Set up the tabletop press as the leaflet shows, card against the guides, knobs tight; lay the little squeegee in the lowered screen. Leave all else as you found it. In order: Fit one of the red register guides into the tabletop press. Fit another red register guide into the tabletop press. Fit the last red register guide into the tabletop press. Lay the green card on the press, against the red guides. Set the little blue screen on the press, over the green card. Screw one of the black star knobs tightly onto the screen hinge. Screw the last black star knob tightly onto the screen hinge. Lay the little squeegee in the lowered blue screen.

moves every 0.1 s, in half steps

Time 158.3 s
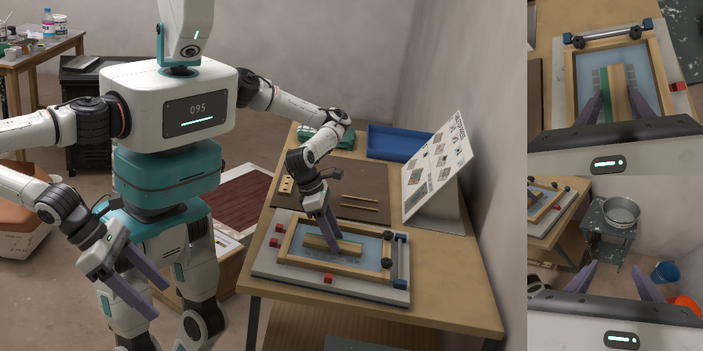C526 R463682474570571493491500400081e349628512 L568713583549587489477500403059e566654659

hold
hold
hold
L500502500502500499527
hold
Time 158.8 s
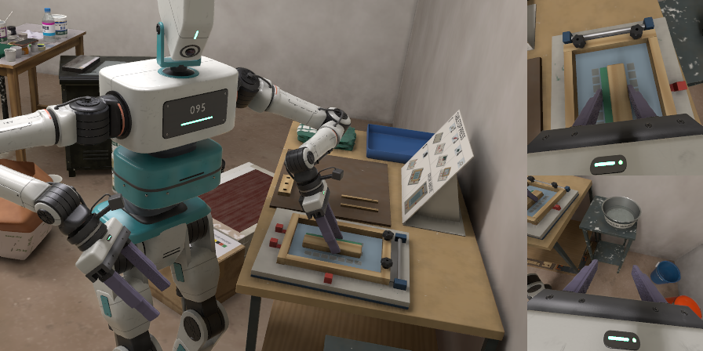C526 R463682474570571493491500400081e349628512 L568713583549587489477500403059e566655660

hold
hold
hold
hold
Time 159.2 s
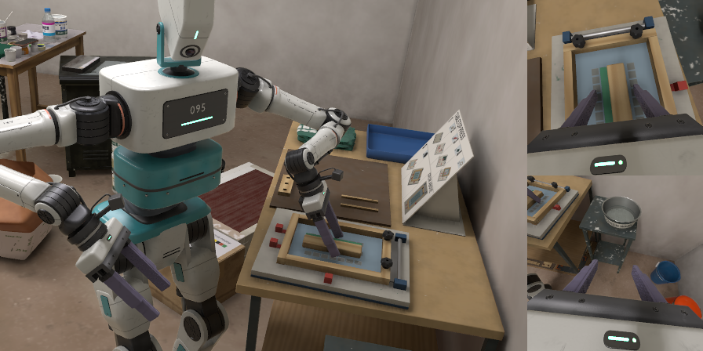C526 R463682474570571493491500400081e349628512 L568713583549587489477500403086e566655659

L500490500
L500474500
L500456500
L498442501499502498500
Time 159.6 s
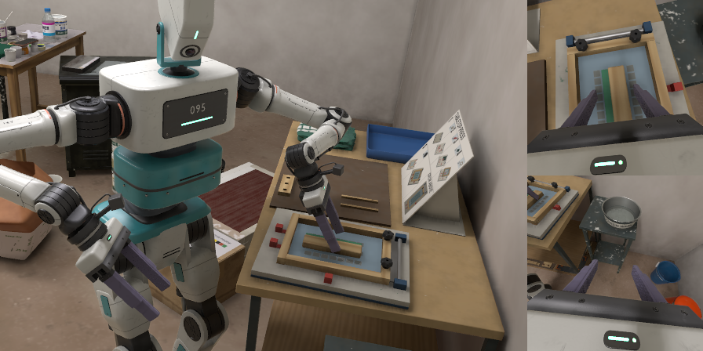C526 R463682474570571493491500400081e349628512 L568708583549586489477500403086e566653659

L494430500498504496500
L489422500498506494500e511468491
L484420502497508493500e513452490
L482420503498510490500e515442489
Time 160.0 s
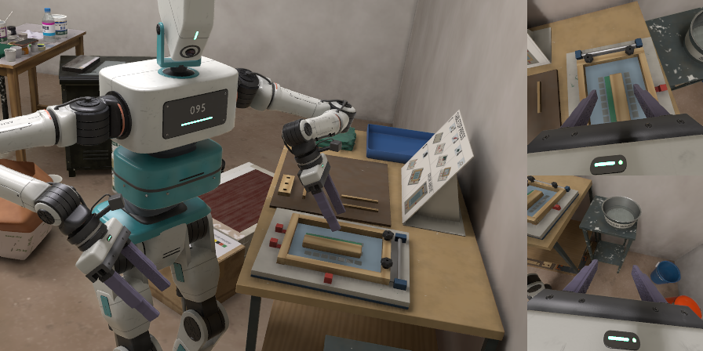C526 R464682474570571493491500400081e349628512 L566691584552584485473499404086e569645658

L484432502498510490500e511444489
L488448503499506492500e508454492
L492468501498504496500e504466494
L496488500e501486497
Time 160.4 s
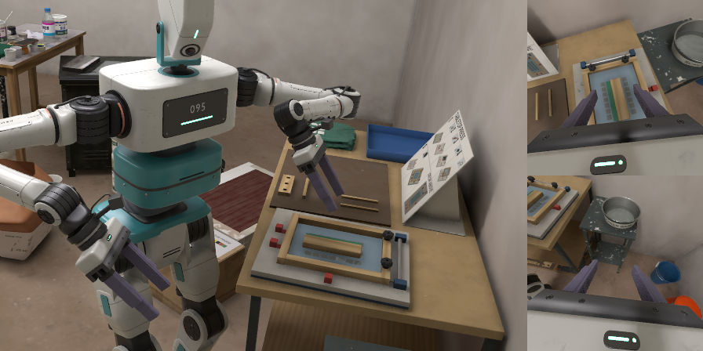C526 R463682474570571493491500400081e349628512 L563679584556580480467500406086e571635656

Le499496498
hold
hold
hold
